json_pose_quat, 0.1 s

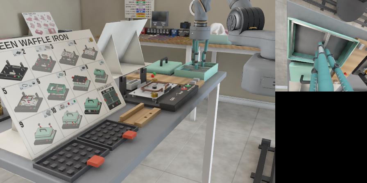R 446 -355 48, 0 0 -100, -86 51 0, 32. Base. Camera 43 1014 355, 46 -83 -31, -88 -48 0
{"arm": {"position": [0.446, -0.355, 0.048], "rotation": [0.001, 0.496, -0.868, 0.000], "gripper": 0.032}, "base": [0.000, 0.000, 0.000]}

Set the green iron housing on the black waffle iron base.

{"arm": {"rotation": [0.001, 0.497, -0.868, 0.001], "gripper": 0.008}}
